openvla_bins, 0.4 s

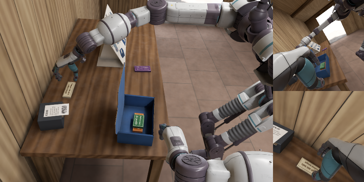R -389 -73 1231, -10 73 67, -100 -7 -6, 64, tips 21 16 153, 30 100 155, 6 101 155. L 117 203 802, -10 43 90, 15 90 -42, 54, tips 21 -21 154, 30 -95 155, 6 -95 155. Base. Camera 1673, 7 -74 -67

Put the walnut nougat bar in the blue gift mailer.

125 158 157 128 128 128 139 128 128 128 128 128 128 128 128 128 128 128 128 128 128 128 116 128 128 128 128 128 128 128 128 128 128 128 128
